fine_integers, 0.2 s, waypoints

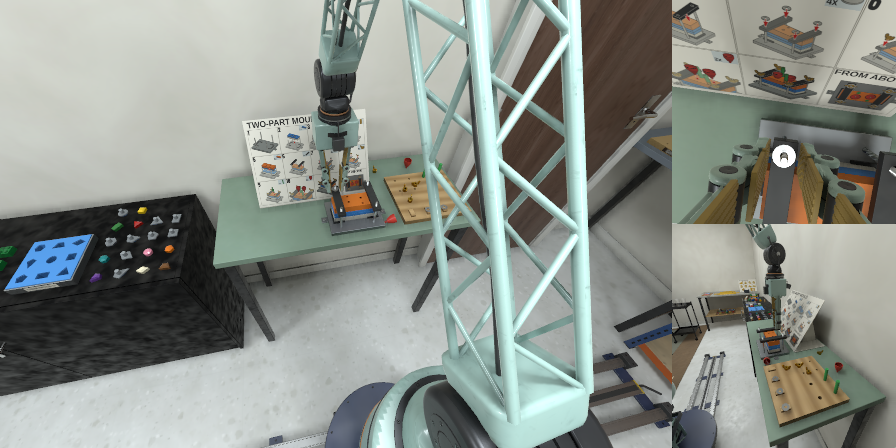R 733 62 119, 0 0 -100, 0 -100 0, 31. Camera 56 195 726, 63 -13 -76, -20 -98 0
73252,6235,11859,-31416,-35,32,3094

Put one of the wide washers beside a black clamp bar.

73241,6240,11856,-31409,-34,34,3340
